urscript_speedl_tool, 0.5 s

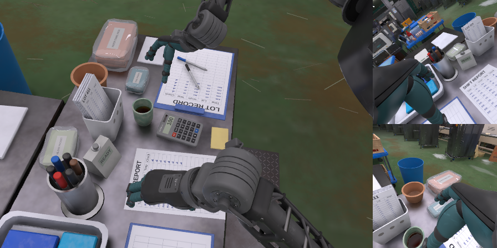R -53 625 668, -40 88 -27, -44 7 89, 96, tips 15 -12 123, 23 106 124, 6 106 125, -10 40 66. L -12 578 232, -2 100 4, 97 3 -23, 96, tips 15 12 123, 21 -106 124, 4 -106 125, -13 -107 122. Base. Camera 846, 5 81 59, 100 -6 0

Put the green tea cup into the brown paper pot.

speedl(in_tool([-0.061, 0.006, 0.127, 0.16, 0.42, -0.41]), a=5) # right
rq_move(0) # right
set_thumb([0.000, 0.000, 0.000]) # right
set_index([0.000, 0.000, 0.000]) # right
set_middle([0.000, 0.000, 0.000]) # right
set_ring([0.000, 0.000, 0.000]) # right
speedl(in_tool([0.000, 0.000, 0.000, 0.00, 0.00, 0.00]), a=5) # left
rq_move(0) # left
set_thumb([0.000, 0.000, 0.000]) # left
set_index([0.000, 0.000, 0.000]) # left
set_middle([0.000, 0.000, 0.000]) # left
set_ring([0.000, 0.000, 0.000]) # left
set_base([0.000, 0.000, 0.000])
